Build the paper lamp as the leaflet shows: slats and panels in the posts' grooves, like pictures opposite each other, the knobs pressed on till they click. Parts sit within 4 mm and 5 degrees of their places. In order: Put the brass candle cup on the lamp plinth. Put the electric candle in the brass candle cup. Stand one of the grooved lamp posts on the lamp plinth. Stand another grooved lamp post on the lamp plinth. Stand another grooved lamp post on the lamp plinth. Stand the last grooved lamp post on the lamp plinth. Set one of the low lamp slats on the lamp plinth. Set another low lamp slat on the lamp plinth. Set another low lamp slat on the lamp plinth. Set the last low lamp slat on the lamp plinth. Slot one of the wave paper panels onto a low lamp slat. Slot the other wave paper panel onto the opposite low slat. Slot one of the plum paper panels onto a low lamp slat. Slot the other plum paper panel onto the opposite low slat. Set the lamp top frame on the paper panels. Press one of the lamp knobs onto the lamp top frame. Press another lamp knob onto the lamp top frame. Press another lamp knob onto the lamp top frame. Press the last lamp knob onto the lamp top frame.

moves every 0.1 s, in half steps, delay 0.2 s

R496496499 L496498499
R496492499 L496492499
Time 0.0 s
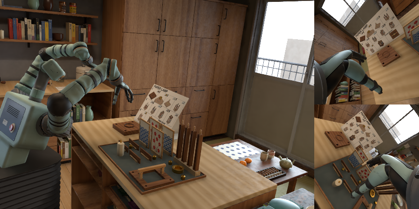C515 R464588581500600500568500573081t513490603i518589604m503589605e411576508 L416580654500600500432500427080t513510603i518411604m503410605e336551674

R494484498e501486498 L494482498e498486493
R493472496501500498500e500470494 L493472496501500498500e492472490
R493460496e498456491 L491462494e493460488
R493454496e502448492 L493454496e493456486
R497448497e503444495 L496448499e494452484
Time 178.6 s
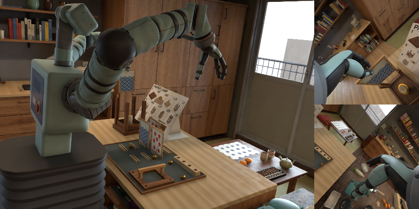C515 R545532476500600500585499553081t513490603i518589604m503589605e476511412 L457566695510599494553490416000t513467604i518453604m504454603e403522635

hold
hold
L497500498502498501500
L498502496503498502500
L498502496503498502500
L498502496
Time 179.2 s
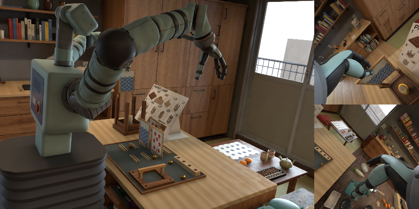C515 R545532476500600500585499553081t513490603i518589604m503589605e476511412 L457566694509599495554491416000t513467604i518453604m504454603e403522635

L498508496502498501500
L497516498
L497520498
L496518499
L497512500
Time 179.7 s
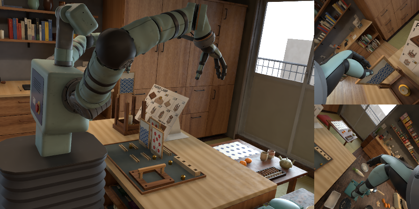C515 R545532476500600500585499553081t513490603i518589604m503589605e476511412 L457569694508600497555493417000t513467604i518453604m504454603e403522636

hold
hold
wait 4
L498498499
L500500497
L498504496
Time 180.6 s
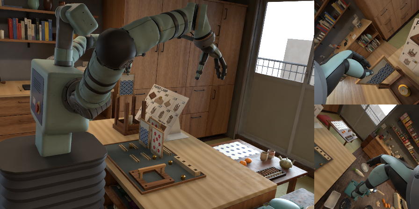C515 R545532476500600500585499553081t513490603i518589604m503589605e476511412 L457572694508600496555493417000t513467604i518453604m504454603e403523636

L497508498
L497510500
L498512499
L498520499500502500500
L498530499
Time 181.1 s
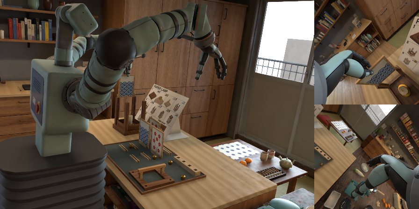C515 R545532476500600500585499553081t513490603i518589604m503589605e476511412 L458575694508600496555493417000t513467604i518453604m504454603e403524636

L497542498
L497554498
L498560499
L497560500e514518505
L498560499e510518503
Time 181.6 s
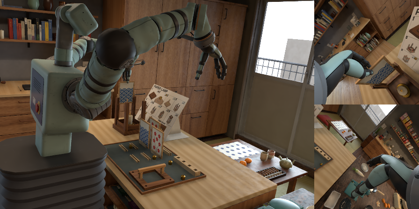C515 R545532476500600500585499553081t513490603i518589604m503589605e476511412 L457587694507600496554493416000t513467604i518453604m504454603e403528638

L498558499
L497554498
L497548498
L498540499
L498532499
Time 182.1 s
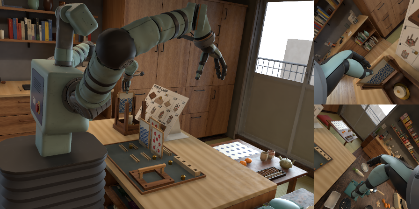C515 R545532476500600500585499553081t513490603i518589604m503589605e476511412 L457604694507600496554493416000t513467604i518453604m504454603e405534639

L498522499
L498514499
hold
hold
hold
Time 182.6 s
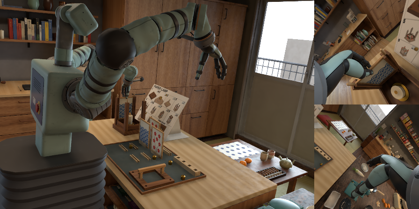C515 R545532476500600500585499553081t513490603i518589604m503589605e476511412 L457611694508600496554493416000t513467604i518453604m504454603e407538640

Lt500492497i500504498m500503498
L498496499t500497499i500501499m500501499
Lt500501500i500499500m500499500
Lt500501500i500499500m500499500
Lt500502500i500498500m500498500
L498492499t500502500i500497500m500497500
L498484499t500507500i500494501m500494501
L498472496m500494502
L502458487500504500500i499497501m500496502
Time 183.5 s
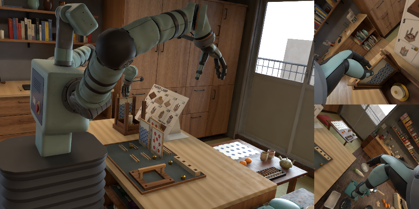C515 R545532476500600500585499553081t513490603i518589604m503589605e476511412 L458611694508600496554493416005t513469605i519451604m504451603e407538640

L512448474499512502500
L525448456499526504500i499499500
L539452442501540506500
L547464430500548507500
L549478424500550507500
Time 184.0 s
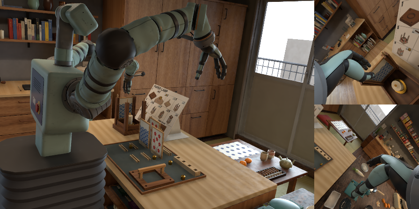C515 R545532476500600500585499553081t513490603i518589604m503589605e476511412 L461600688506600496545493411017t513475605i518446605m504446605e403532639

L549490424501552506500e506486495
L549498424501552506500e512488494
L547504420502550507500
L546508419502550507500
L544512418502552507500
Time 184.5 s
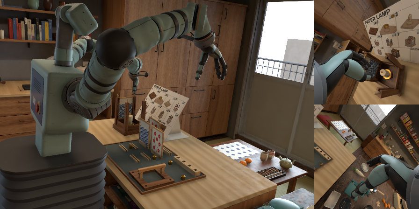C515 R545532476500600500585500553081t513490603i518589604m503589605e477511412 L473595668497600497499497400017t513476605i517445605m504446605e403527637

L541516418504552505500
L541518416504550505500
L536522415505550504500
L534528415505550504500
L530534417505550504500
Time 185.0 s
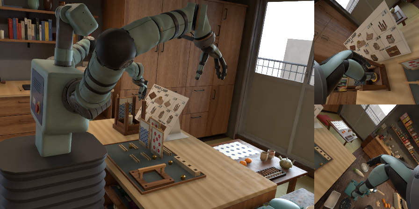C515 R545532476500600500585499553081t513490603i518589604m503589605e476511412 L485600645491599505452500412017t513476605i517445605m504446605e409528636

L522540424506546502500e531516496
L515544436504538501500e531522496
L508548459503526500500
L502546477501514498500
L498534489500504500500
